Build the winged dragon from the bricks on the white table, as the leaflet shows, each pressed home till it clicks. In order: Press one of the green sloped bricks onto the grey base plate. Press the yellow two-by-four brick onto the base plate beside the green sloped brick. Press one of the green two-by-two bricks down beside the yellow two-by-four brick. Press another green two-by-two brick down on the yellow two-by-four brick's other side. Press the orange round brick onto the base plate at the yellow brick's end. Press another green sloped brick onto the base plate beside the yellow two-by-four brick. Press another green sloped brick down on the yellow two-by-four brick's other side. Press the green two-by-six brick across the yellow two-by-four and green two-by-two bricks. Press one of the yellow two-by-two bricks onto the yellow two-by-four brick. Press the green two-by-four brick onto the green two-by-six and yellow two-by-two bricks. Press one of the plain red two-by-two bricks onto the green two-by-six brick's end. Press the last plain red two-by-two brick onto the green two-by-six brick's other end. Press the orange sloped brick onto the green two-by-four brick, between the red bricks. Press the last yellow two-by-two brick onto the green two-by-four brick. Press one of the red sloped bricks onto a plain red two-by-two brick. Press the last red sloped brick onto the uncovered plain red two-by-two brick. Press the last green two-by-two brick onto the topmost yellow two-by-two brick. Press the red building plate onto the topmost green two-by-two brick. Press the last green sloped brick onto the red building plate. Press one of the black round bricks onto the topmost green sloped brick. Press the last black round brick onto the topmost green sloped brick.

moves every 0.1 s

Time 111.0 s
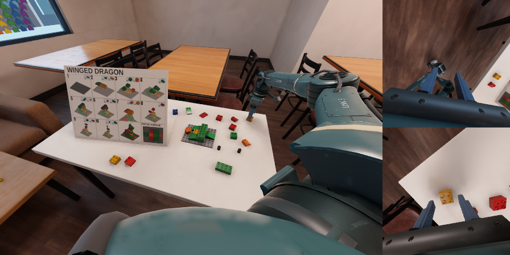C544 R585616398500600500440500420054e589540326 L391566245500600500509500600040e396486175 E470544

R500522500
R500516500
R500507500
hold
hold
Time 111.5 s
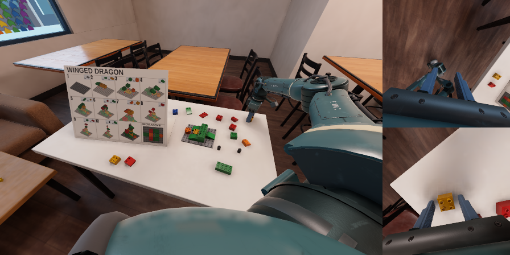C544 R585622398500600500440500420054e587543327 L391566245500600500509500600040e396486175 E470544

R500500500500500500460
R500501500500500500460
R500501500500500500460
R500500500500500500461
hold
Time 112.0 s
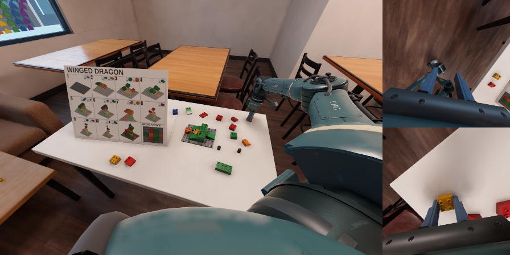C544 R585622398500600500440500420030e587543327 L391566245500600500509500600040e396486175 E470544

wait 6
R499499501
hold
R500500500
hold
R500499500
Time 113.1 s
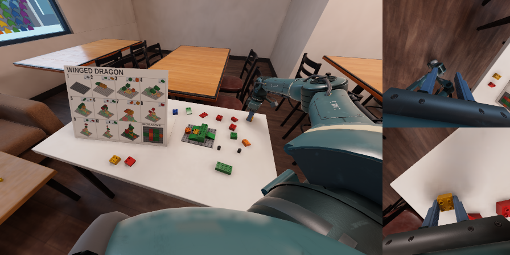C544 R585622398500600500440500420030e587543327 L391566245500600500509500600040e396486175 E470544

R499491500
R497483500
R489478496500499500500
R477478491500497500500
R462482485500496500500
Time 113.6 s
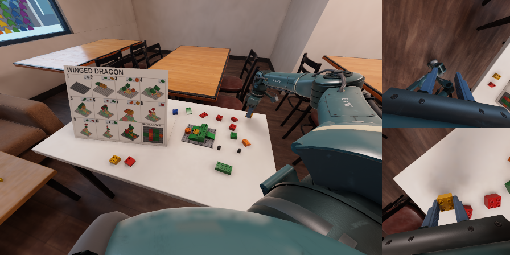C544 R580614396500600500441500419030e591539325 L391566245500600500509500600040e396486175 E470544

R451486481499494500500
R446488479499493500500e501490499 Le501500500
R445488480500493500500
R445490479500493500500
R446491479499492501500
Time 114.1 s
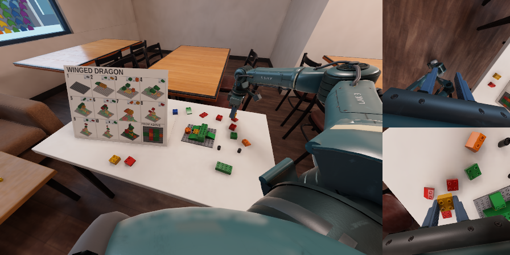C544 R552607386501600500452501412030e591534324 L391565245500600500509500600040e397485175 E470544

R446492479499492500500
R445493479500492500500
R444496479500492500500e478493512
R445499479499493501500e473494514
R446502479499494501500e470496514
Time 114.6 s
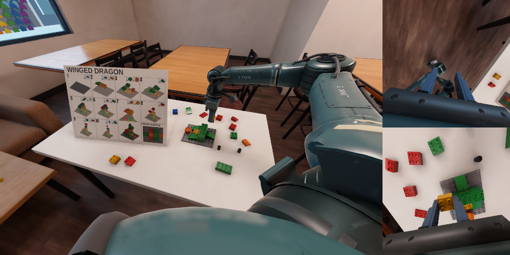C544 R522604374501600500465500406030e580531331 L391565245500600500509500600040e397485175 E470544

R450506480500494500500
R465510486500495500500
R480512492
R492508497500499501500
hold
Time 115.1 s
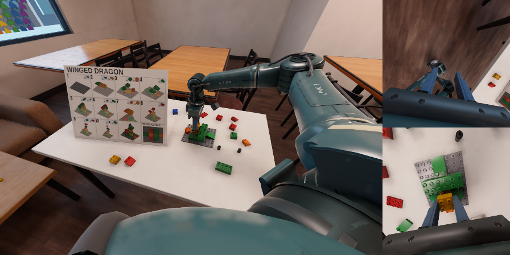C544 R505608368501600500472500404030e569532335 L391565245500600500509500600040e397485175 E470544

hold
hold
R501501500
R502503501
R502507500
R501511500
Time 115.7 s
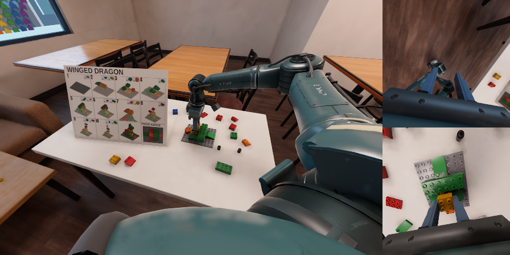C544 R506610368501600500472500404030e570533335 L391565245500600500509500600040e397485175 E470544

R501512500
R501510500
R501508500
R500505500
R500503500
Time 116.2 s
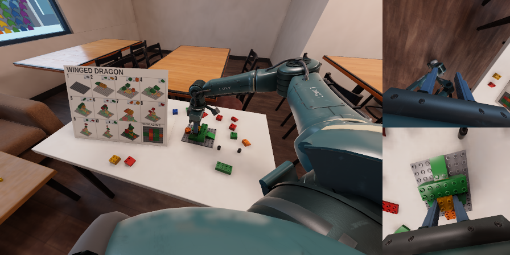C544 R507615368501600500472500404030e569535335 L391565245500600500509500600040e397485175 E470544

R500504500
R500507500
R500510499
R500511499500500500500
hold
hold
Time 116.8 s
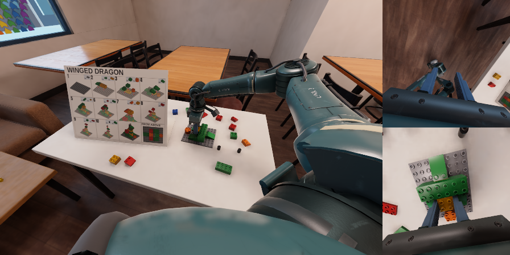C543 R506616368501600500472501404030e569536336 L391566245500600500509500600040e397485175 E470544

R500504500
R500501500500500500510
R500500500500500500503
R500500499500500500505
R500499500
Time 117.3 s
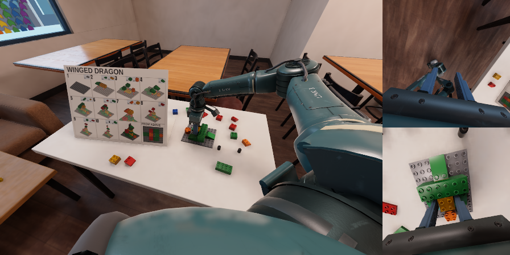C544 R506616368501600500472501404040e569535335 L391565245500600500509500600040e397485175 E470544

R500496500
R500488500
R502481497500500500514
R510479483500501500500
R519480466500502500500e531488487
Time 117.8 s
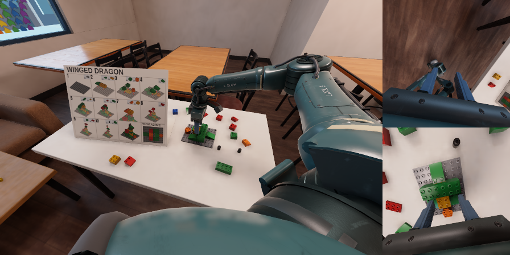C544 R508609365501600501471501404054e573533333 L391565245500600500509500600040e397485175 E470544

R526487453500503500500
R530494446499504500500
R531502444499504499500
R530506444499504499500
R530511445499504500500
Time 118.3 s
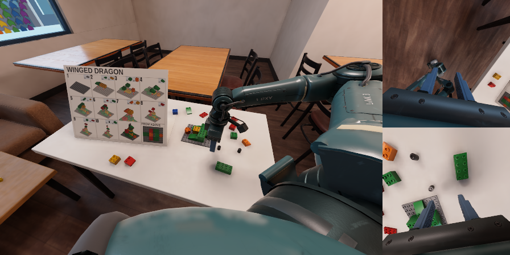C544 R524606337501600501465501406054e594533322 L391565245500600500509500600040e397485175 E470544

R528516448499503500500
R521517460499502500500
R512515475500502500500
R506510489
R502504497
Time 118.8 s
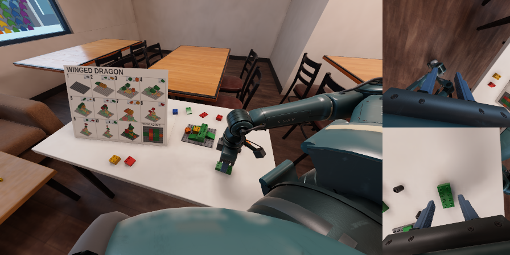C544 R533614319501600501461501408054e605538312 L391565245500600500509500600040e397485175 E470544

hold
hold
R500512500
R500523500
R501521500
R500511500
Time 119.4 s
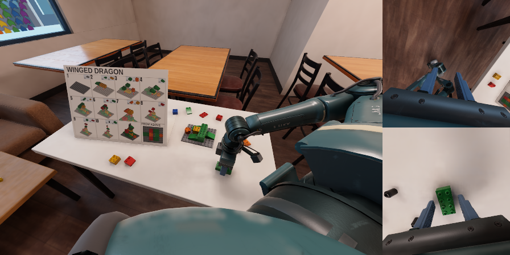C544 R533620319501600501461501408054e603539314 L391565245500600500509500600040e397485175 E470544

R500504500
hold
hold
R500500500500500500460
R500500500500500500460
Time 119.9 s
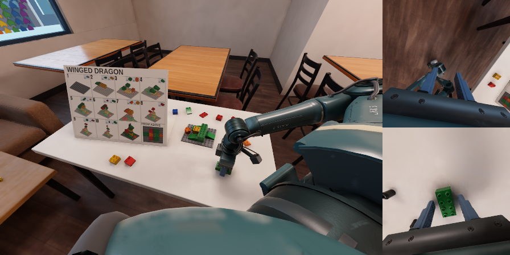C544 R533622319501600501461501408051e603539314 L391565245500600500509500600040e397485175 E470544

R500501500500500500460
R500501500500500500460
R500500500500500500467
hold
hold
hold
